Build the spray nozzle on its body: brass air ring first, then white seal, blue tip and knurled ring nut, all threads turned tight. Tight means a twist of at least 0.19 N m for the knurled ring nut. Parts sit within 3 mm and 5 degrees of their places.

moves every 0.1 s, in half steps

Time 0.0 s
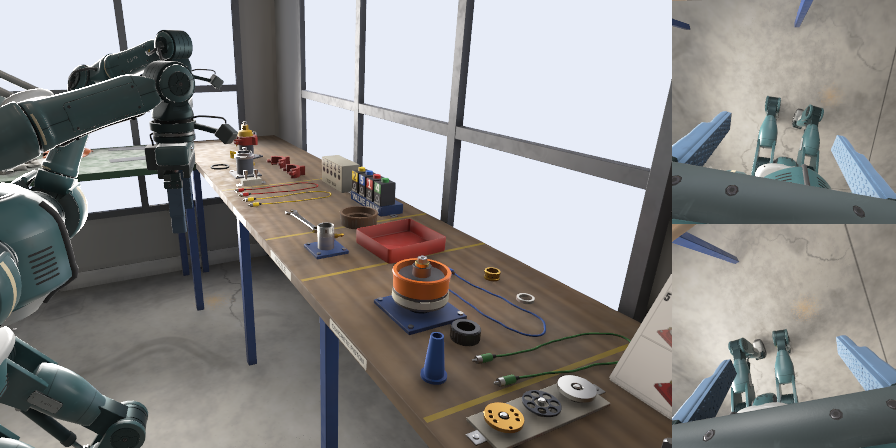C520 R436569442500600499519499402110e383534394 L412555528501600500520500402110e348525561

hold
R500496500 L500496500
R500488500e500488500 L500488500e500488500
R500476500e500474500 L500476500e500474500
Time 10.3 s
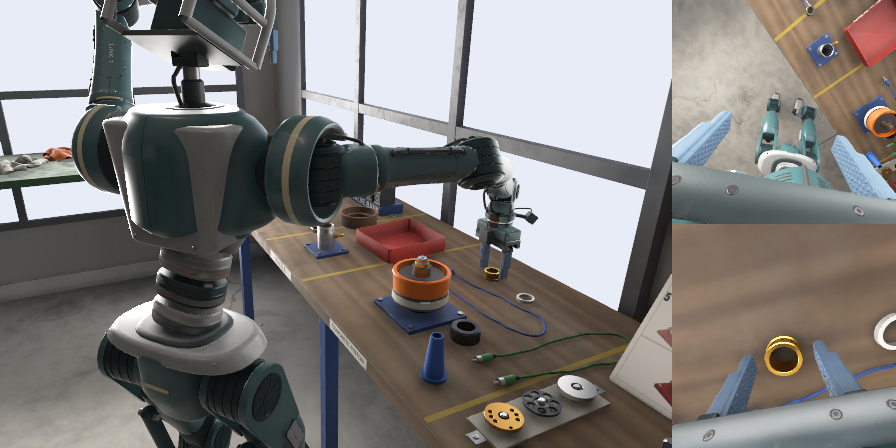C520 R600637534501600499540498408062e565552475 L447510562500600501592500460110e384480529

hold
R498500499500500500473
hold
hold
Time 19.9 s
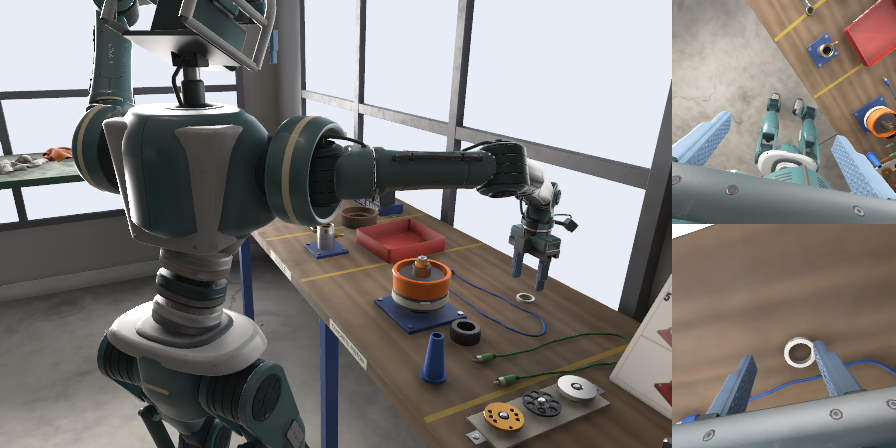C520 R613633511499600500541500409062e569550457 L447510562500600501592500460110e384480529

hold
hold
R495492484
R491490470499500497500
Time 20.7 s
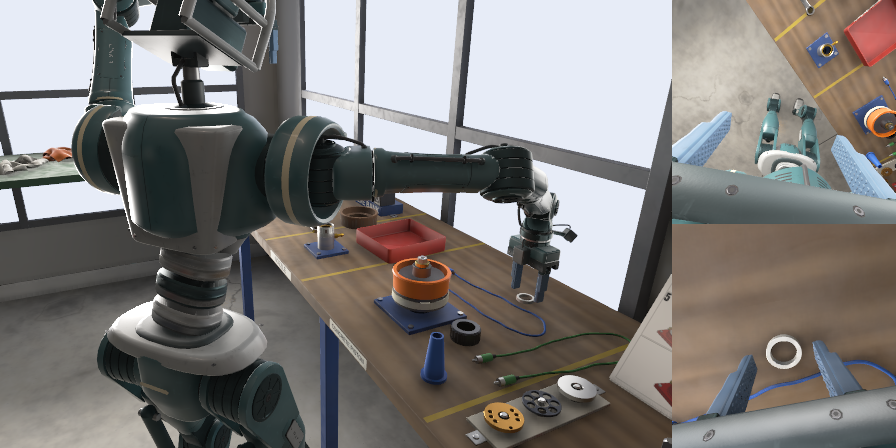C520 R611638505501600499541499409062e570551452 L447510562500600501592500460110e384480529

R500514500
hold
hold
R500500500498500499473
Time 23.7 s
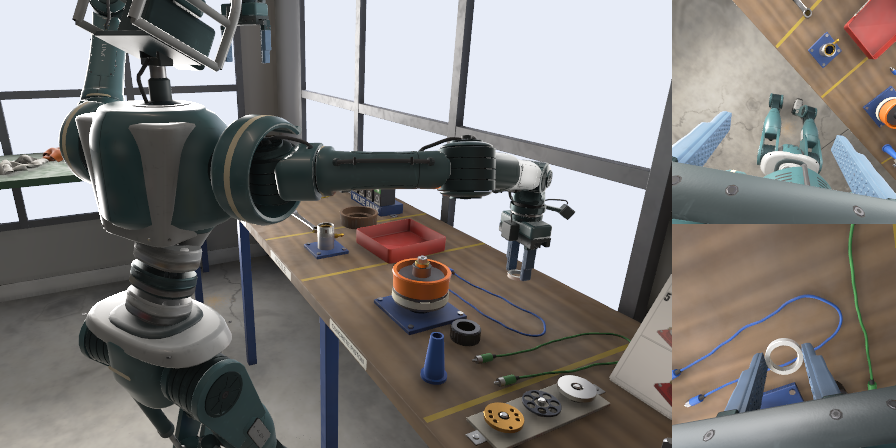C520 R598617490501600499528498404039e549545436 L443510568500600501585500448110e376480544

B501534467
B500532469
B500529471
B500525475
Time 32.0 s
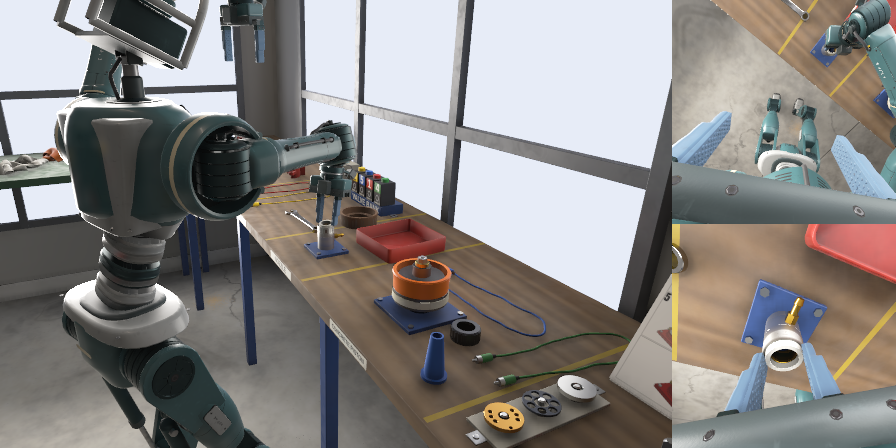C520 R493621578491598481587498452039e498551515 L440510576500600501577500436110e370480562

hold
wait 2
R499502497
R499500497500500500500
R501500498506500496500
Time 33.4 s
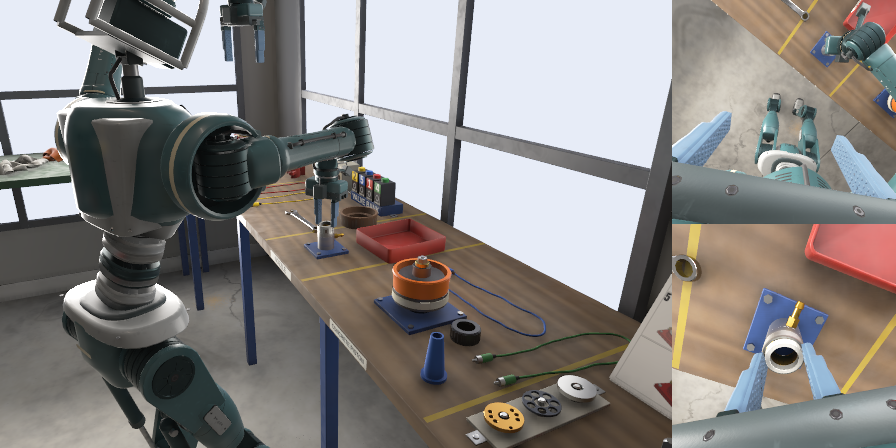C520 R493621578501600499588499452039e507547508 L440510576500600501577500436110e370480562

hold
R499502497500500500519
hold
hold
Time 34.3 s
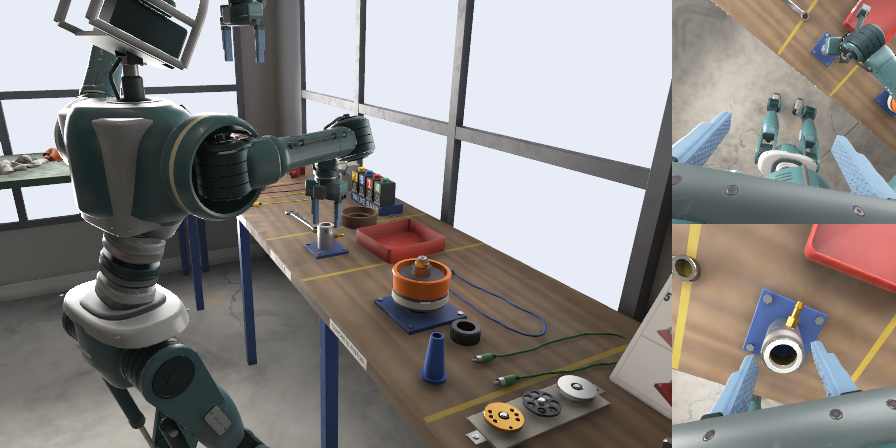C520 R493622578501600499588499452058e507547507 L440510576500600501577500436110e370480562

R503476491501504498500
R508452475501508498500
R521448446500512500500
R532460418497516501500e550460426
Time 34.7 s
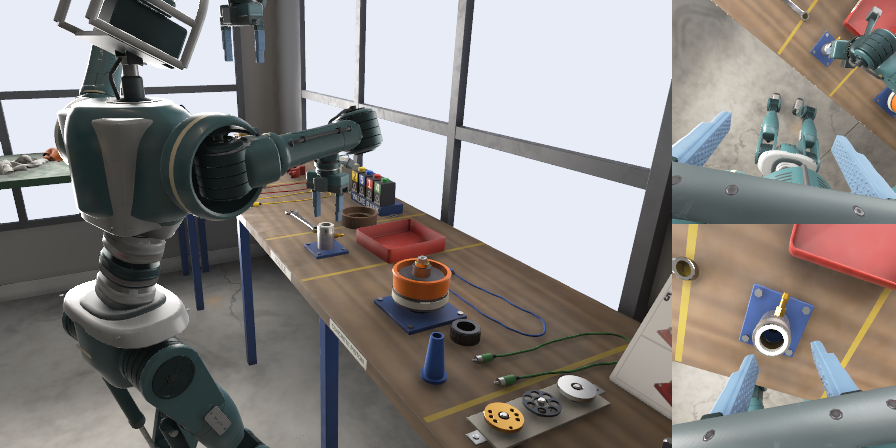C520 R495614572502600500585499447058e512541501 L440510576500600501577500436110e370480562

R540472402497518501500e554464410
R539482397500520500500e550472403
R539488397500520500500e542480402
R542492396498518499500
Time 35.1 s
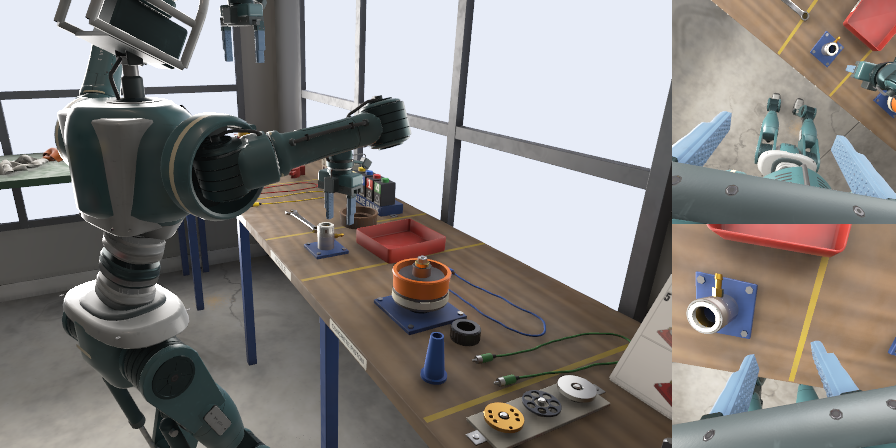C520 R503609550501600500576499435058e523534481 L440510576500600501577500436110e370480562

R540494395497518501500
R539494397499518502500
R542494396500518500500
R540494395498520499500
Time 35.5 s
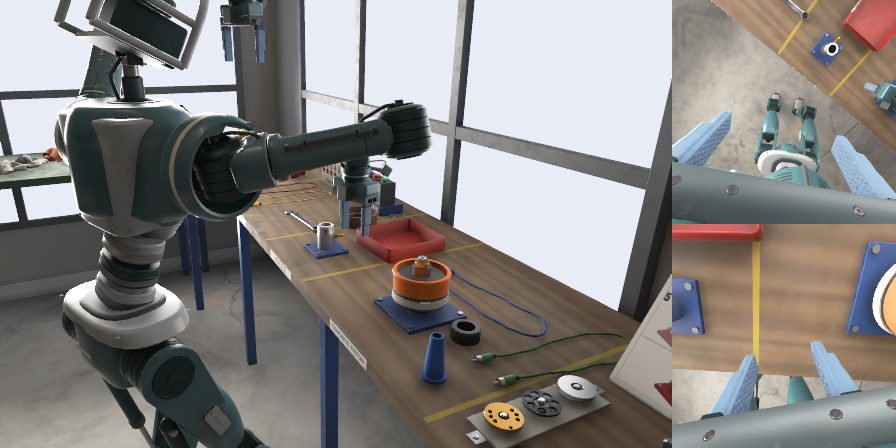C520 R512607527501600500567500426058e528534456 L440510576500600501577500436110e370480562

R539494397498520499500e496508387
R538494399498518499500e487510388
R539494397498518499500
R539494397499518502500
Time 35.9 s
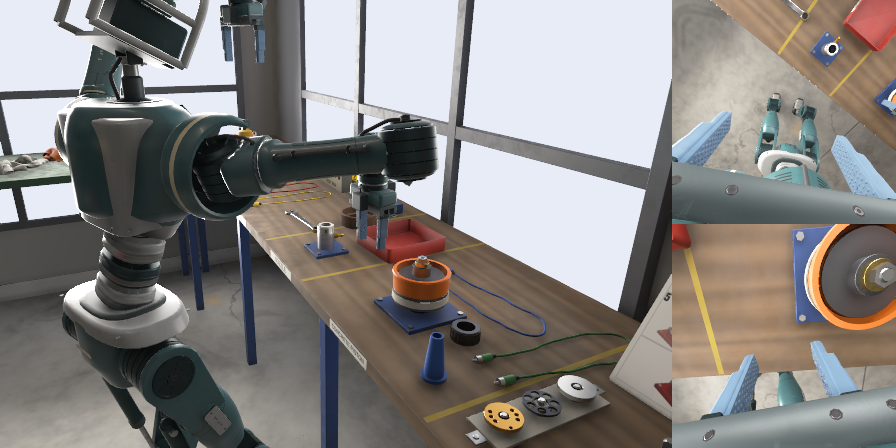C520 R521606504501600500555499417058e525538431 L440510576500600501577500436110e370480562

R541494398500518500500
R542494396498518499500
R540494395498518499500
R539492397498518499500
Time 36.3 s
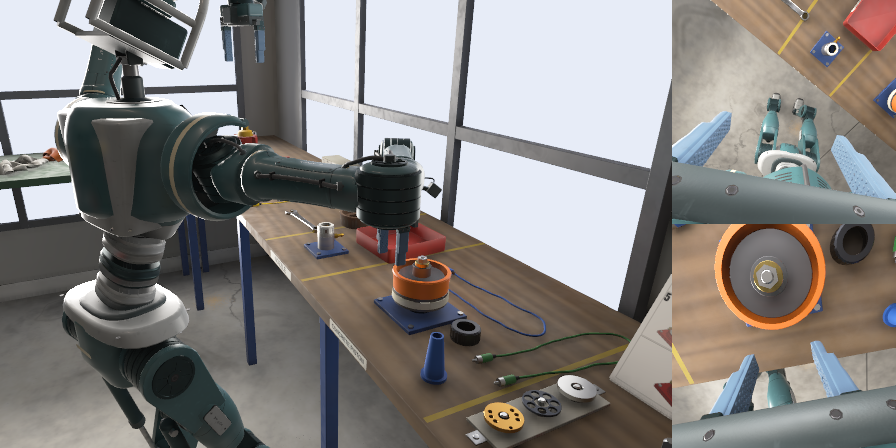C520 R528605484500600500545500411058e515548408 L440510576500600501577500436110e370480562

R541492398498518499500
R541494398500518500500e440550442
R541496398500518500500e441548450
R540500400498518499500e446540461
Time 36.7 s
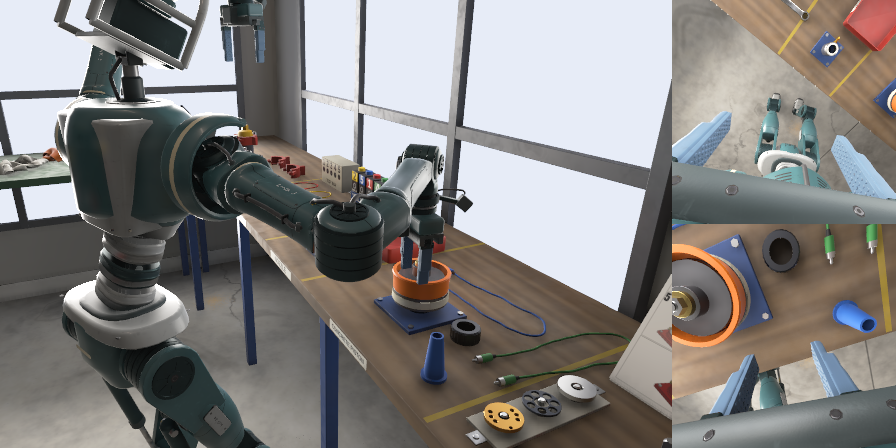C520 R538604459500600500530500405058e502559394 L440510576500600501577500436110e370480562

R541508398498520499500e450532468
R539518403498518499500e457516473
R529532426498514499500e467498478
R519540456500512500500
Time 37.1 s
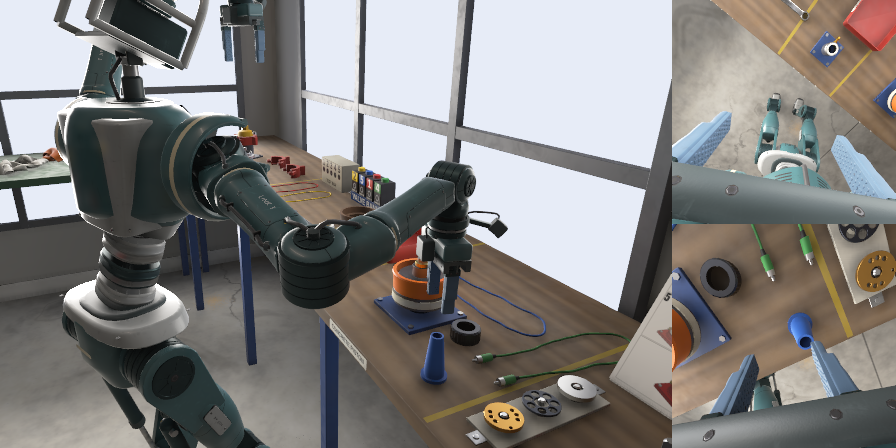C520 R545608439500600500517500402058e492563388 L440510576500600501577500436110e370480562

R511538480
R504532495499502497500
R500518500
hold
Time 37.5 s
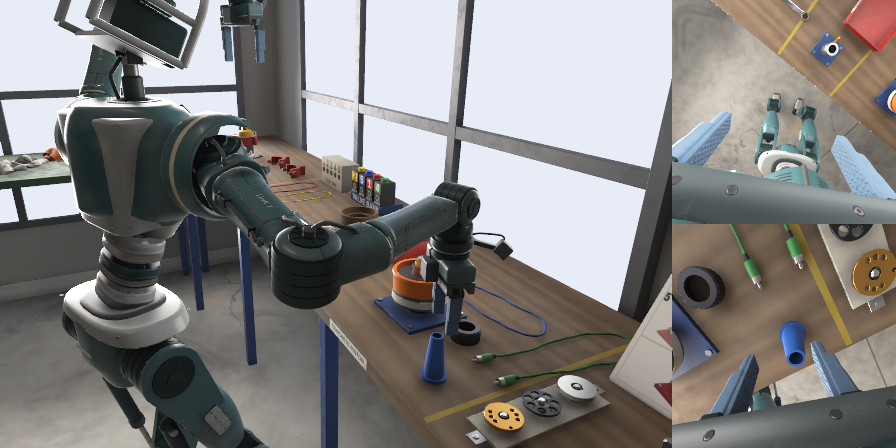C520 R546614436500600499514499401058e490563387 L440510576500600501577500436110e370480562

hold
hold
R491506489
R482516479
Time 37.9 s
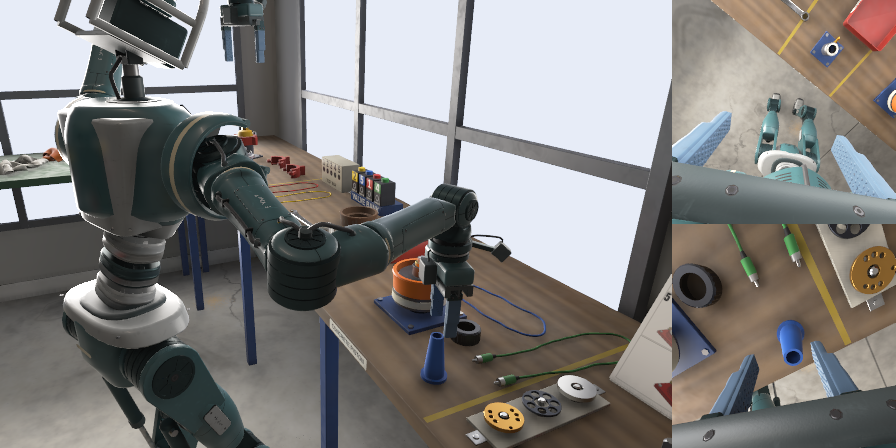C520 R545615435501600499514499401058e489563386 L440510576500600501577500436110e370480562

R485538482
R492558491e491508497
R499568497499500502500e501508503
R502566501e507504504
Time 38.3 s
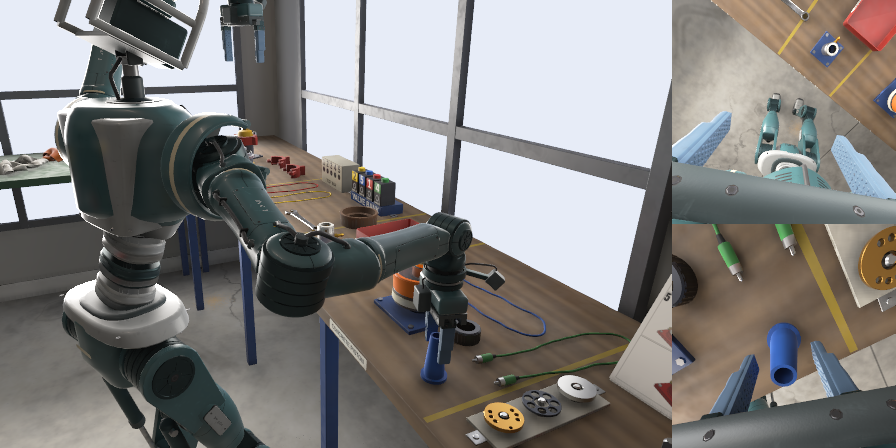C520 R543628433500600499515499401058e487565385 L440510576500600501577500436110e370480562

R500554500e509500505
R498544499e507502504
R500530500
R502520501
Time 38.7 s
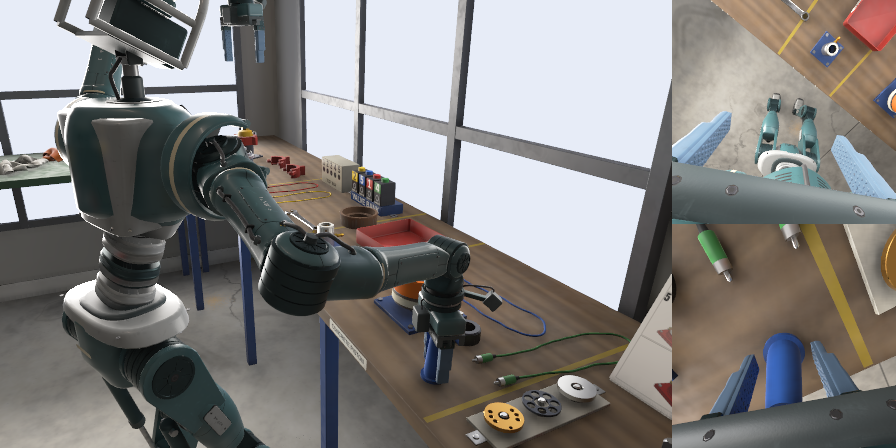C520 R543637433500600499515499401058e488565386 L440510576500600501577500436110e370480562

R500512500
hold
hold
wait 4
R497500501
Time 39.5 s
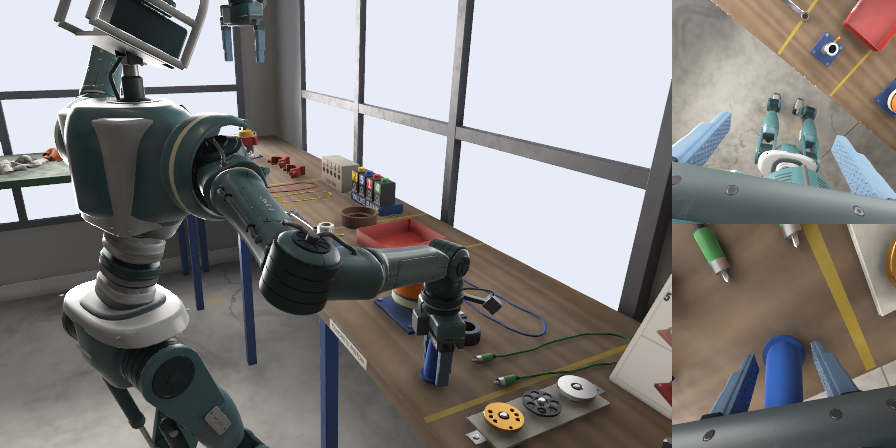C520 R543638433500600499515499401058e488564386 L440510576500600501577500436110e370480562

hold
hold
hold
R500500500500500500473
hold
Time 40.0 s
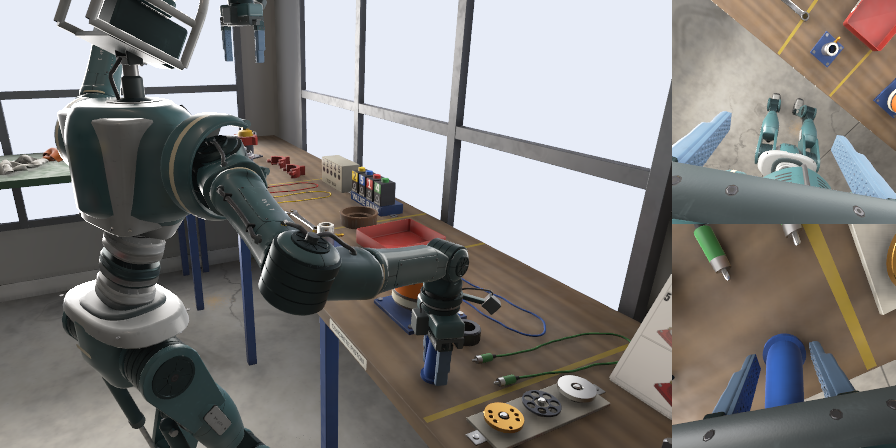C520 R543638433500600499515499401050e488564386 L440510576500600501577500436110e370480562

hold
hold
hold
hold
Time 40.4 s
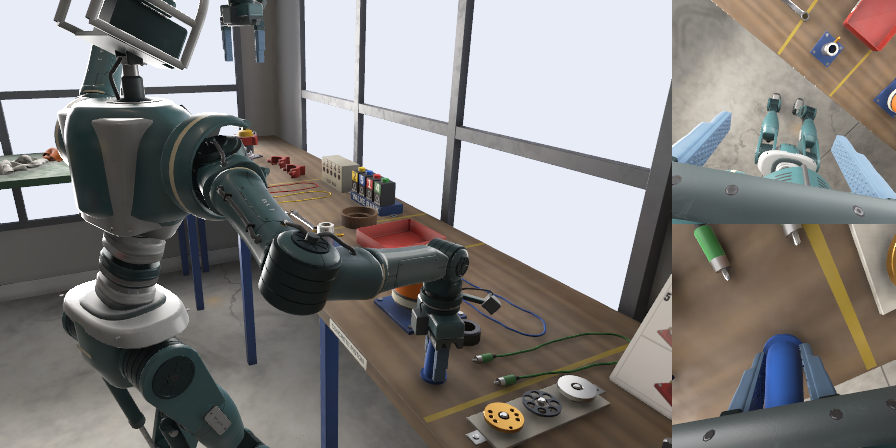C520 R543638433500600499515499401035e488564386 L440510576500600501577500436110e370480562

R500484500
R500458500
R499430504500496500500e491500495
R497406509500490500500e494504498
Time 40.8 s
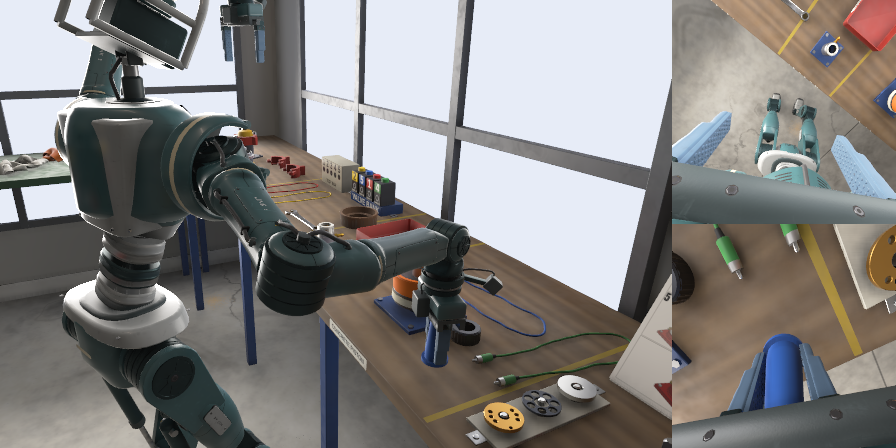C520 R543626434500600499517499401035e487564385 L440510576500600501577500436110e370480562

R492400523500486500500e506496502
R487404540500484500500e520490509
R478418558498482499500e533486515
R474434576500484500500e545482524
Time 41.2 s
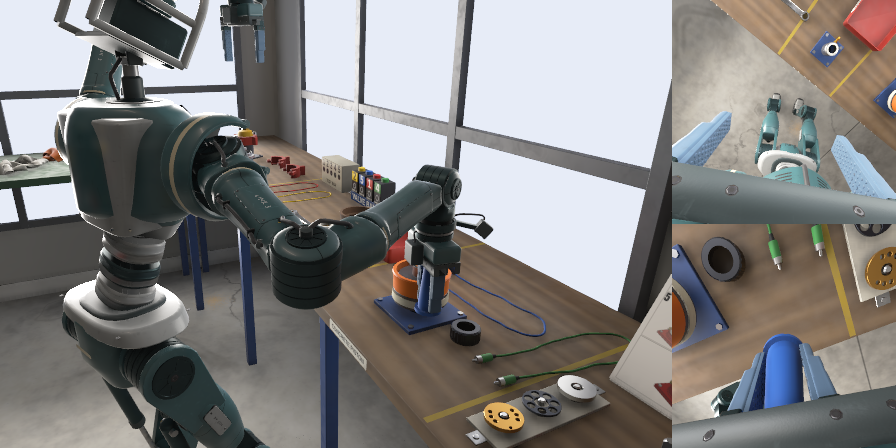C520 R539607444501600499529499404035e490563387 L440510576500600501577500436110e370480562

R469452591499484502500e557476532
R467472598499484502500e562472540
R464488600500484500500
R463494602502484501500
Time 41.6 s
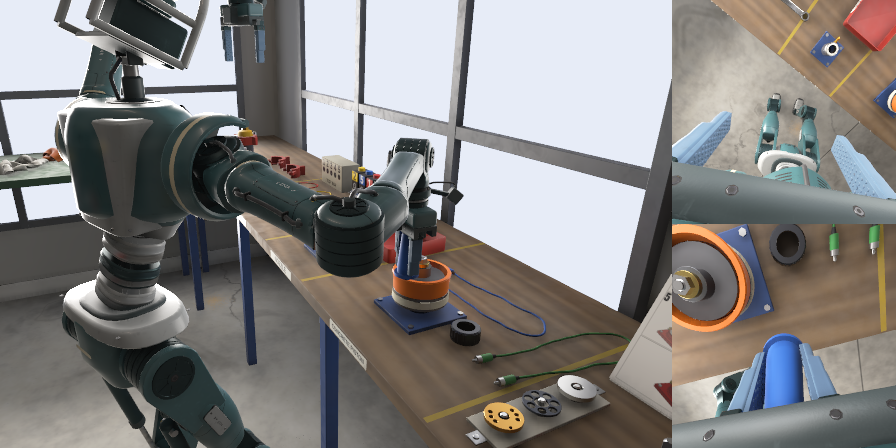C520 R532601465501600498540498408035e503556395 L440510576500600501577500436110e370480562

R463498602501484503500
R465502602502484501500
R465502604502484501500
R463500602502484501500
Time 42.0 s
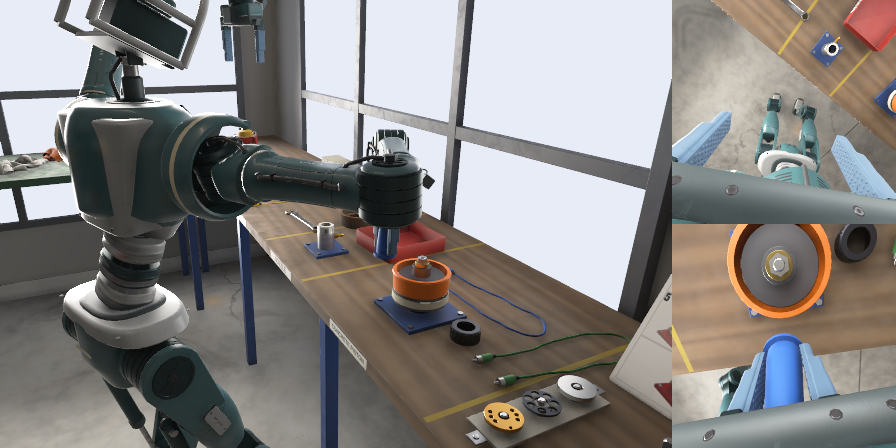C520 R525601485501600499550499413035e517547411 L440510576500600501577500436110e370480562

R465500602502484501500e547454598
R465500604502482501500
R465498602500482500500
R464500600500484500500
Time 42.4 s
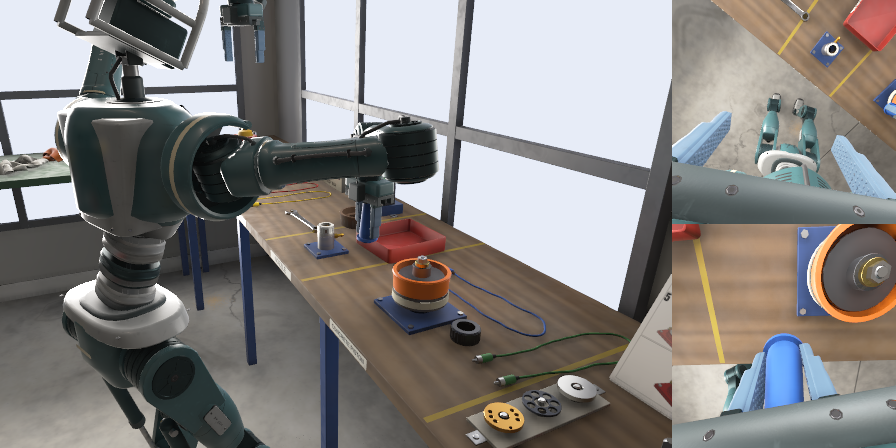C520 R516601510501600499562498422035e526538434 L440510576500600501577500436110e370480562

R465500604502484501500
R465500604502484501500e504480611
R465500602502484501500e496480606
R465500604502484501500
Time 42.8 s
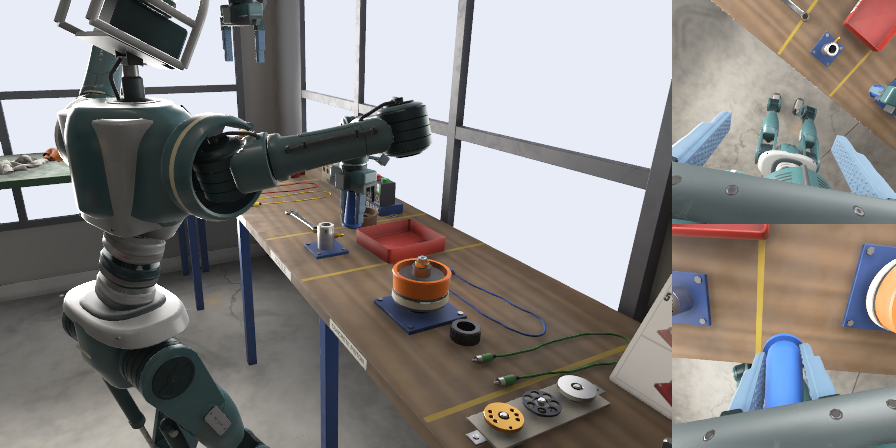C520 R509601533500600499571499430035e527533459 L440510576500600501577500436110e370480561

R465500602502484501500
R465500602502484501500
R466500600503484499500
R465504602503484499500
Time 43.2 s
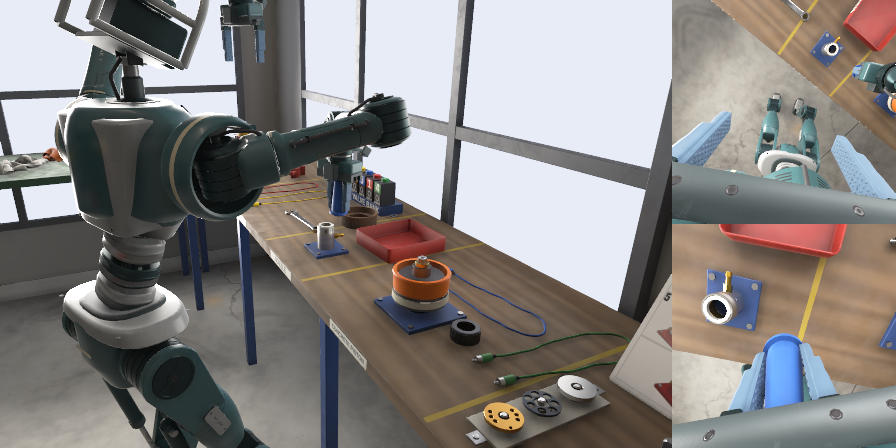C520 R501601556500600499579499439035e522534482 L440510576500600501577500436110e370480562

R466510600502484501500
R467518598502484501500
R472530583503484499500
R483542557501488498500
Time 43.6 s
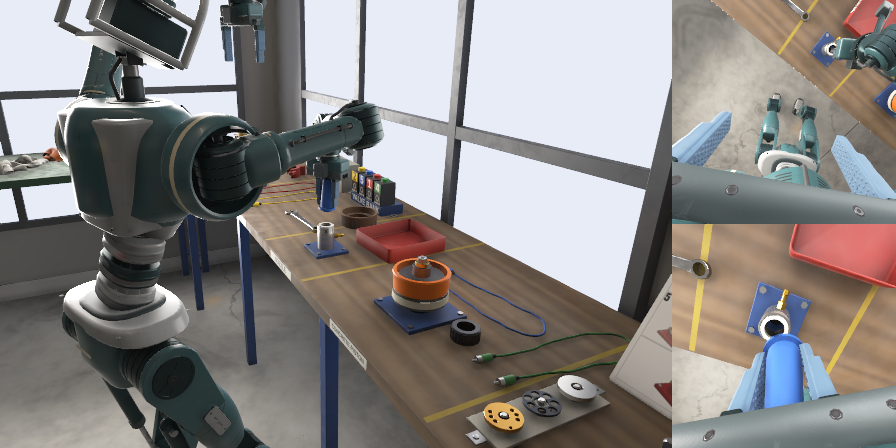C520 R493607575500600500586500449035e511539502 L440510576500600501577500436110e370480562

R494542530500492500500e477522530
R501536511
R502524501
R503512499
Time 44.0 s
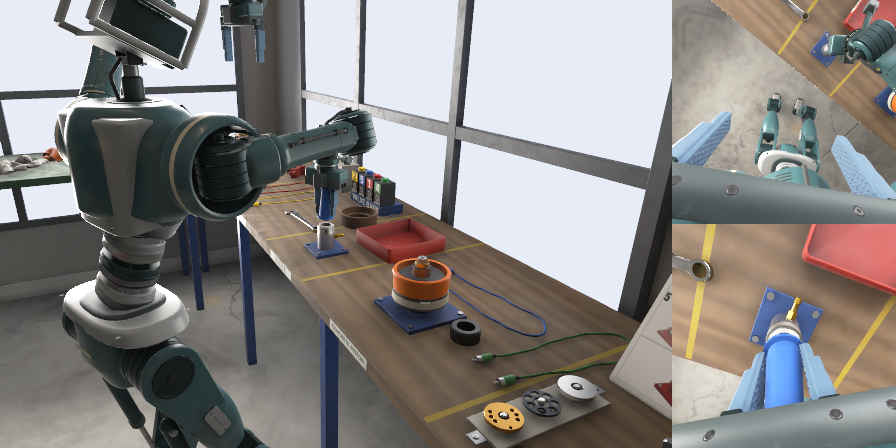C520 R493613578500600500587500451035e508543506 L440510576500600501577500436110e370480562

hold
hold
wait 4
R502498501
hold
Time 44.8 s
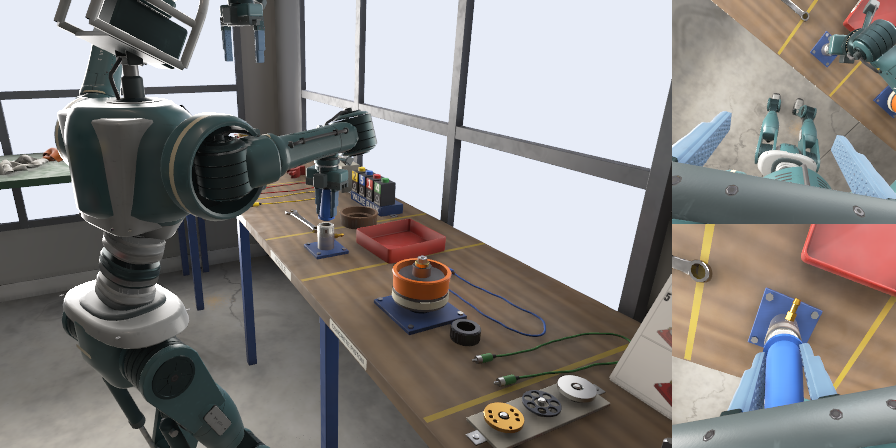C520 R493613578500600500587500451035e508543506 L440510576500600501577500436110e370480562

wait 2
R500502500
R498506499503500499500
R498510499
R498512499501500498500
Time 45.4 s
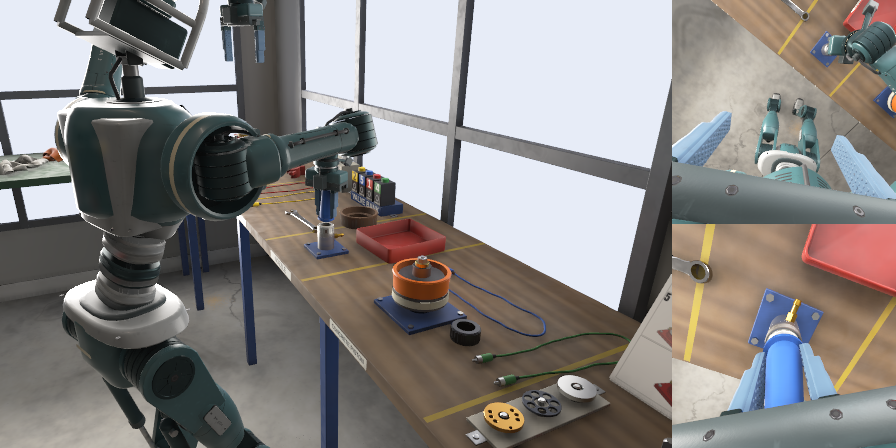C520 R493614578501600501587500451035e508544506 L440510576500600501577500436110e370480562

R497512501501500498500
R499510502
R500508500
R500510500501500498500
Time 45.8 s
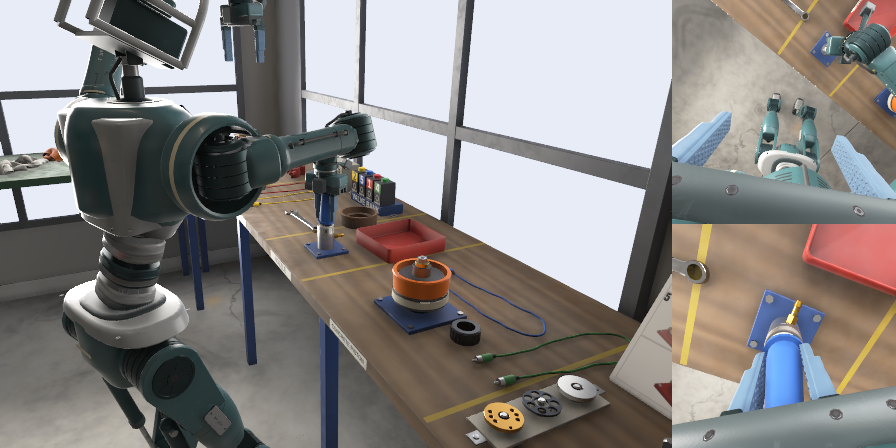C520 R493617578502600501587499451035e508545506 L440510576500600501577500436110e370480562

R500510500
R500510500
R500508500
hold
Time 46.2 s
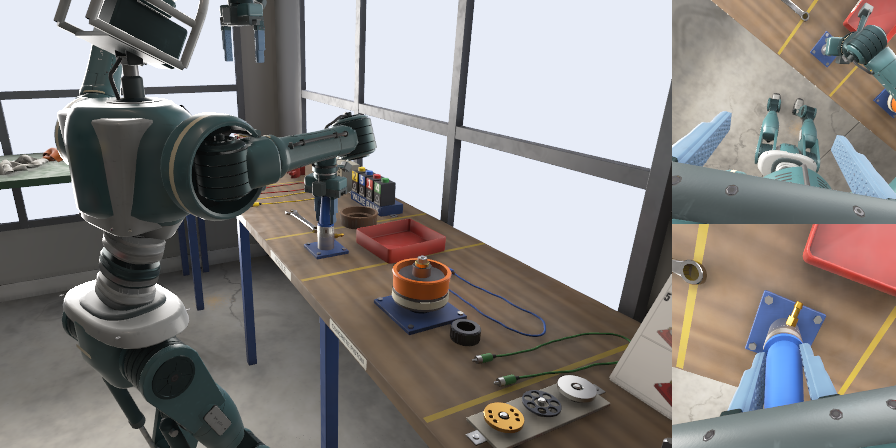C520 R493619578503600501587498451035e508546506 L440510576500600501577500436110e370480562

hold
R500504500500500500540
R500504500500500500540
R500502500500500500540
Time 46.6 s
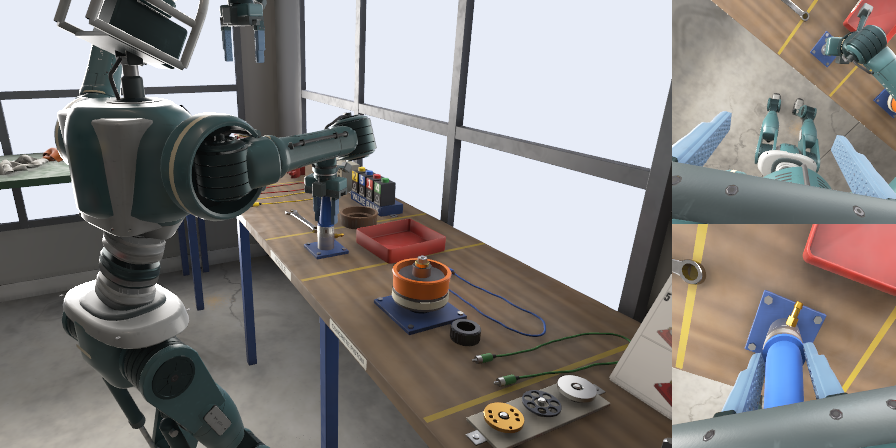C520 R493619578502600501587498451043e508546507 L440510576500600501577500436110e370480562

R500500500500500500535
hold
hold
hold
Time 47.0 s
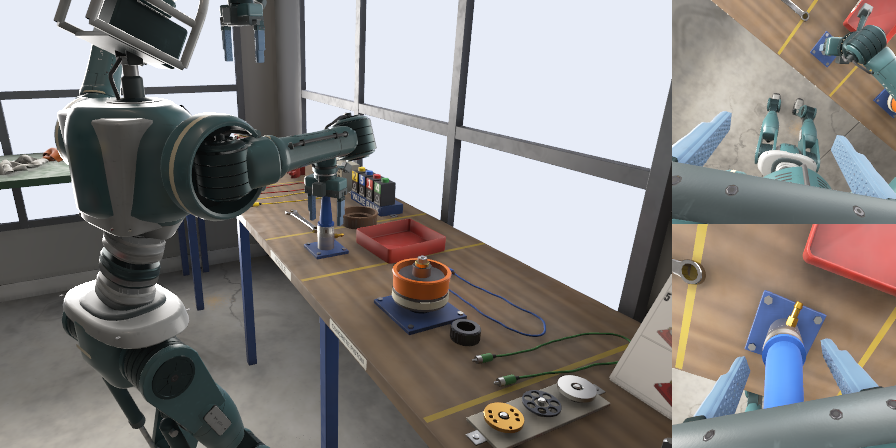C520 R493619578503600501587498451082e508546507 L440510576500600501577500436110e370480562

hold
R500486500
R500460500
R500432500
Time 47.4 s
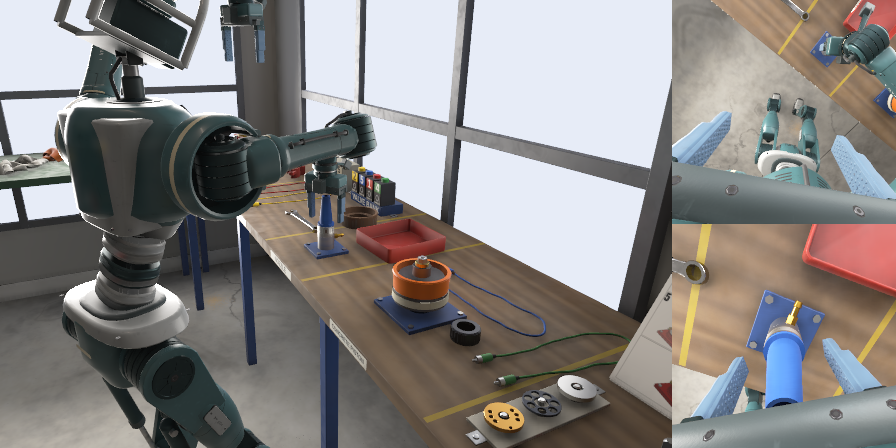C520 R493615578502600501587498451082e508544506 L440510576500600501577500436110e370480562

R500410500
R508404490500506500500
R518414470500514500500
R534436448499520502500
